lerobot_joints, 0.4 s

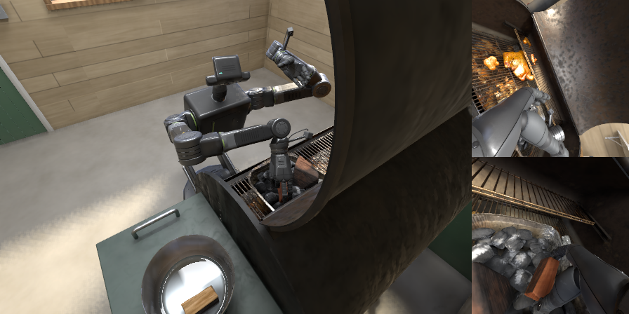R joints 129 13 -93 87 -106 98 -72, 600 -19 941, 9 11 -99, 82 -58 1, 96, tips 14 -10 123, 24 104 125, 6 103 125, -10 43 57, -22 42 52. L joints 123 57 -19 139 -97 104 -12, 349 191 1229, 63 -77 12, -75 -57 32, 96, tips 15 12 123, 21 -106 124, 4 -106 125, -13 -107 122, -28 -104 102. Torso joints 118. Camera 933 -455 1620, -59 39 -71, 55 84 0
{"right_j1.pos": 129.1, "right_j2.pos": 13.0, "right_j3.pos": -92.9, "right_j4.pos": 86.9, "right_j5.pos": -106.0, "right_j6.pos": 98.4, "right_j7.pos": -72.1, "right_grip.pos": 100, "right_thumb_x.pos": 14.3, "right_thumb_y.pos": -10.4, "right_thumb_z.pos": 123.5, "right_index_x.pos": 23.9, "right_index_y.pos": 104.1, "right_index_z.pos": 124.6, "right_middle_x.pos": 6.2, "right_middle_y.pos": 103.4, "right_middle_z.pos": 125.3, "right_ring_x.pos": -10.0, "right_ring_y.pos": 42.9, "right_ring_z.pos": 56.9, "right_little_x.pos": -22.0, "right_little_y.pos": 41.9, "right_little_z.pos": 51.6, "left_j1.pos": 123.2, "left_j2.pos": 56.5, "left_j3.pos": -19.3, "left_j4.pos": 138.9, "left_j5.pos": -97.4, "left_j6.pos": 104.0, "left_j7.pos": -11.7, "left_grip.pos": 100, "left_thumb_x.pos": 15.0, "left_thumb_y.pos": 12.0, "left_thumb_z.pos": 123.1, "left_index_x.pos": 21.1, "left_index_y.pos": -105.6, "left_index_z.pos": 124.2, "left_middle_x.pos": 3.9, "left_middle_y.pos": -106.2, "left_middle_z.pos": 125.3, "left_ring_x.pos": -12.6, "left_ring_y.pos": -106.9, "left_ring_z.pos": 121.5, "left_little_x.pos": -28.2, "left_little_y.pos": -104.4, "left_little_z.pos": 102.2, "t1.pos": 117.7}

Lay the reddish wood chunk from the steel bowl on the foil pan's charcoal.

{"right_j1.pos": 133.3, "right_j2.pos": 16.6, "right_j3.pos": -88.2, "right_j4.pos": 89.4, "right_j5.pos": -104.9, "right_j6.pos": 98.2, "right_j7.pos": -70.6, "right_grip.pos": 100, "right_thumb_x.pos": 14.5, "right_thumb_y.pos": -13.2, "right_thumb_z.pos": 122.8, "right_index_x.pos": 24.0, "right_index_y.pos": 105.7, "right_index_z.pos": 124.5, "right_middle_x.pos": 6.1, "right_middle_y.pos": 106.8, "right_middle_z.pos": 125.2, "right_ring_x.pos": -9.9, "right_ring_y.pos": 41.7, "right_ring_z.pos": 63.4, "right_little_x.pos": -20.9, "right_little_y.pos": 39.3, "right_little_z.pos": 57.6, "left_j1.pos": 123.3, "left_j2.pos": 56.5, "left_j3.pos": -19.3, "left_j4.pos": 138.9, "left_j5.pos": -97.4, "left_j6.pos": 104.0, "left_j7.pos": -11.6, "left_grip.pos": 100, "left_thumb_x.pos": 15.0, "left_thumb_y.pos": 11.9, "left_thumb_z.pos": 123.1, "left_index_x.pos": 21.1, "left_index_y.pos": -105.6, "left_index_z.pos": 124.3, "left_middle_x.pos": 3.9, "left_middle_y.pos": -106.2, "left_middle_z.pos": 125.3, "left_ring_x.pos": -12.6, "left_ring_y.pos": -106.9, "left_ring_z.pos": 121.5, "left_little_x.pos": -28.2, "left_little_y.pos": -104.4, "left_little_z.pos": 102.2, "t1.pos": 117.8}
